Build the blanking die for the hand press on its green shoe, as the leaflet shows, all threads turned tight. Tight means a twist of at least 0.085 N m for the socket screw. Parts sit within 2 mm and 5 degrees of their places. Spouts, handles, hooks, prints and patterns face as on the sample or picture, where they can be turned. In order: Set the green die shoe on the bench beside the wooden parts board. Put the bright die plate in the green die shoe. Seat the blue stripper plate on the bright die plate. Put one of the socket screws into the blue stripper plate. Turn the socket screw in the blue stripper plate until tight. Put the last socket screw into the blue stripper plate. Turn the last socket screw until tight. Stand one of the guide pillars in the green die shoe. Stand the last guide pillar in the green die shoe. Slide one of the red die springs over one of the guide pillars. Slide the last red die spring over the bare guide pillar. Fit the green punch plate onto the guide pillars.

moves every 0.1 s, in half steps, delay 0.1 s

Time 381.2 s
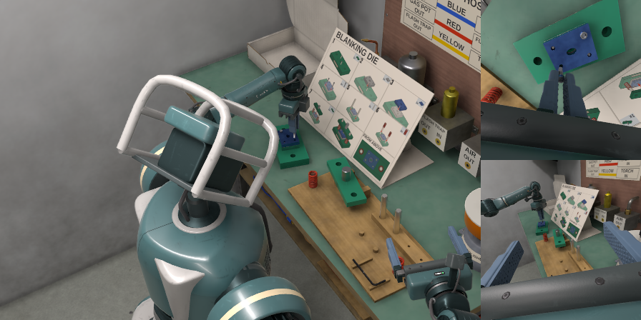C542 R566733446492507599599490509110e530792382 L513794606499600501545500589009e448754571

hold
hold
L503504499503500499500
L503510499503500497500
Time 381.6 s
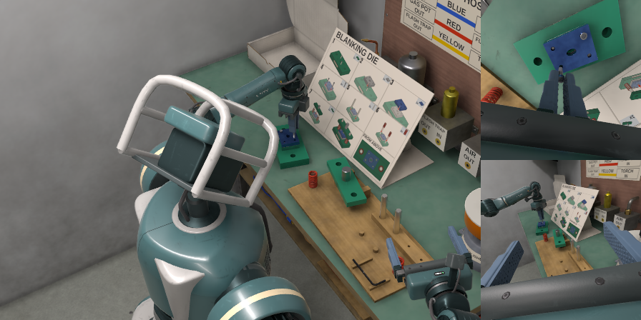C542 R566733446492507599599490509110e530792382 L513794606499600500545501589009e449754571

L500510500
L500508500
L502510501
L500512500
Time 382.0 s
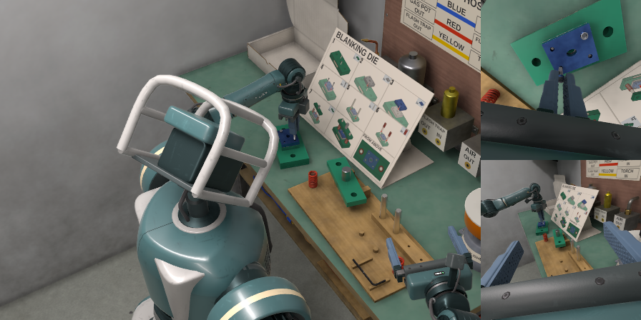C542 R566733446492507599599490509110e530792382 L513796606500600501545499589009e448755571

L500512500
L500510500
L500512500
L500512500
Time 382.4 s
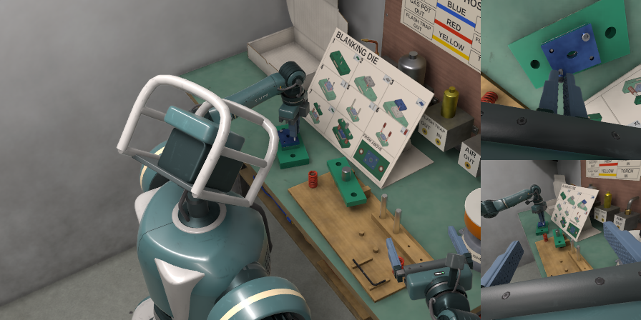C542 R566733446492507599599490509110e530792382 L513798606500600501545499589009e447756571

L500512500
L500510500
L500510500
L500512500
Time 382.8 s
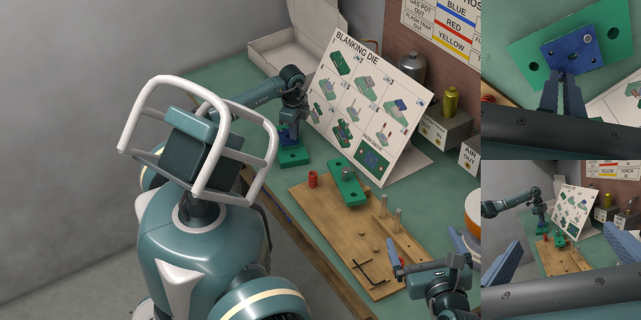C542 R566733446492507599599490509110e530792382 L513801606500600501545499589009e447757570

L500510500
L500508500
hold
hold
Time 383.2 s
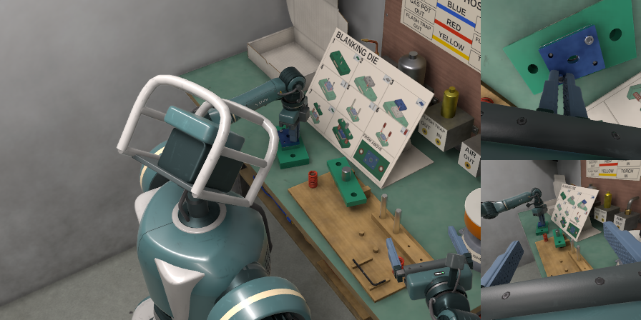C542 R566733446492507599599490509110e530792382 L513803606500600502545499589009e447757570

L501502498500544500500
L501502498500586500500
L500502500500600500500
L500502500500602500500
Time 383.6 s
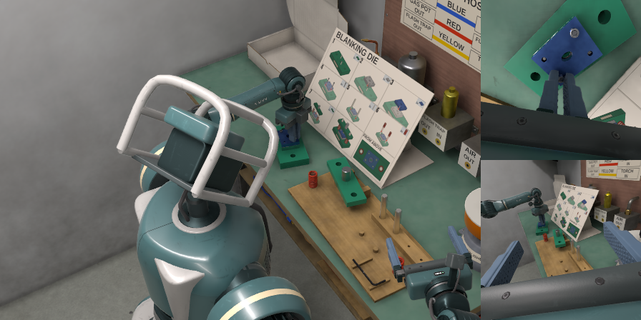C542 R566733446492507599599490509110e530792382 L513803606500600502577499564009e446756571

L500504500500602500500
L500504500500602500500
L500504500500600500500
L500504500500600500500
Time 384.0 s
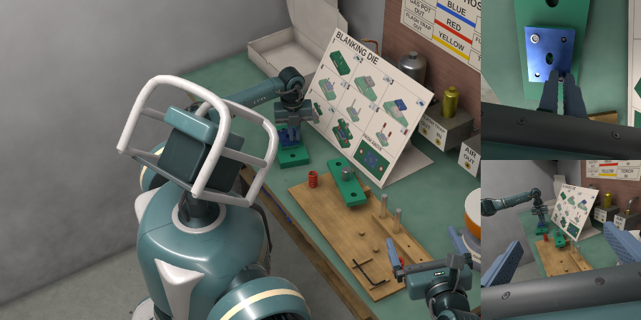C542 R566733446492507599599490509110e530792382 L513803606501600501600499491009e446754571

L502504501500602500500
L502504501499602502500
L502504501500602500500
L502504501500602500500
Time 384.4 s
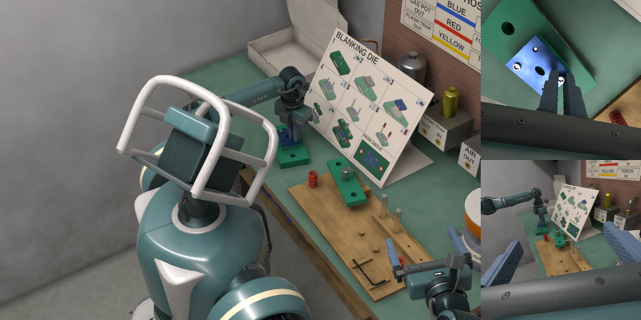C542 R566733446492507599599490509110e530792382 L513803606500600500565500424009e446752572

L502504501500602500500
L502504501500602500500
L503504499500602500500
L503504499498602499500
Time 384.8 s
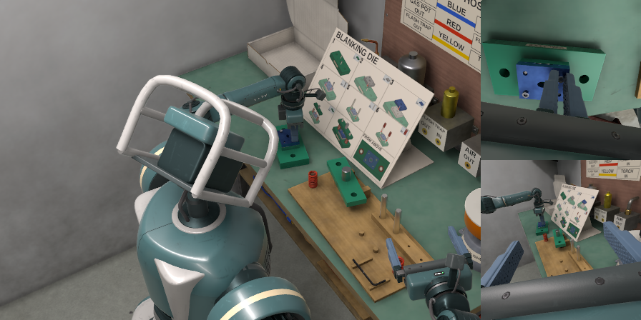C542 R566733446492507599599490509110e530792382 L513803606499600500493500400009e446750573

L503504499498602499500
L503504499500602500500
L503504499500600500500
L503504499498602499500
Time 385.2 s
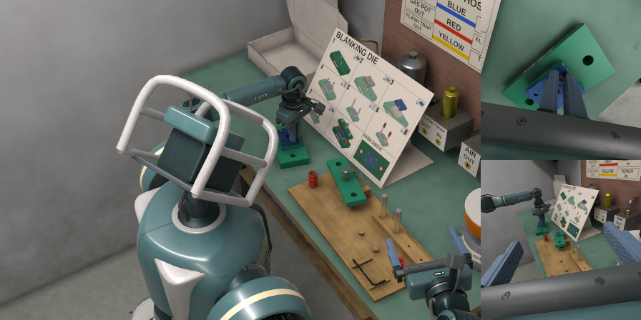C542 R566733446492507599599490509110e530792382 L513803606498600500425499434009e446749573

L503504499498602499500
L503504499500602500500
L503504497500600500500
L503504497500602500500
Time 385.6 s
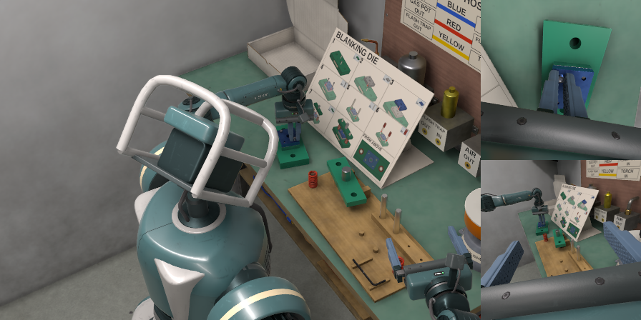C542 R566733446492507599599490509110e530792382 L513803606498600501400498504009e446748573

L503504499500602500500
L503504499499594502500
L503504499500560500500
L503504499498522499500
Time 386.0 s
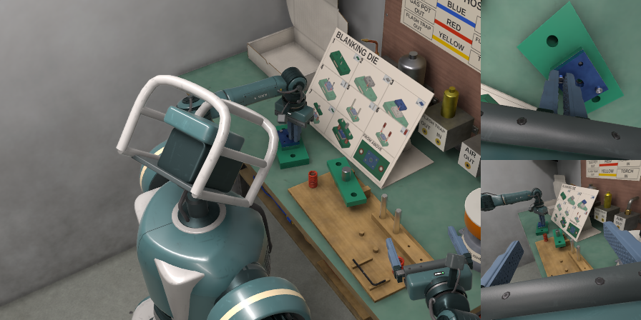C542 R566733446492507599599490509110e530792382 L513803606498600502427497568008e446747574

hold
hold
L500500500500500500500
hold
hold
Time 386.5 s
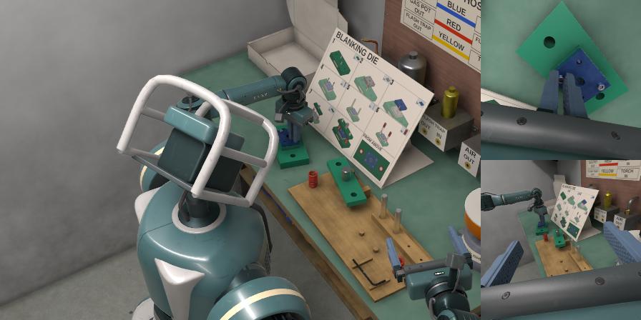C542 R566733446492507599599490509110e530792382 L513803606498600501431498572008e446746574

hold
L503502499500452500510
L503502499500406500507
L503502499500392500500
L502500501501390498500
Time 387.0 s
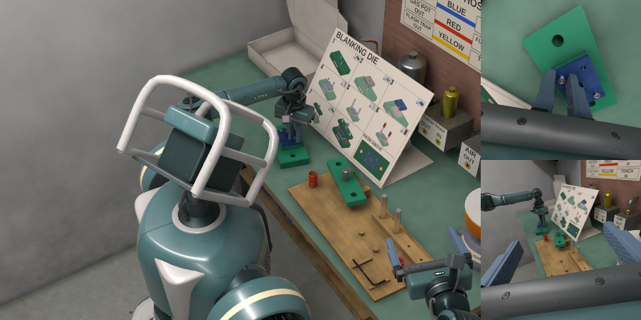C542 R566733446492507599599490509110e530792382 L513803606498600501410498544018e446747573

L499500502501390498500
L499498502500390500500
L499498502500390500500
L500500500502390501500
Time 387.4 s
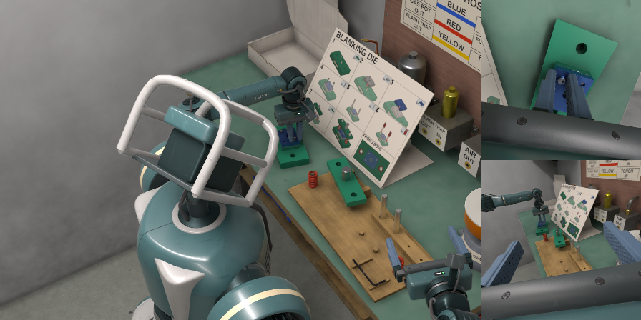C542 R566733446492507599599490509110e530792382 L513803606499600500407499463015e446748573

L499500502502390501500
L500498500501390498500
L500498500501390498500
L500498500500390500500
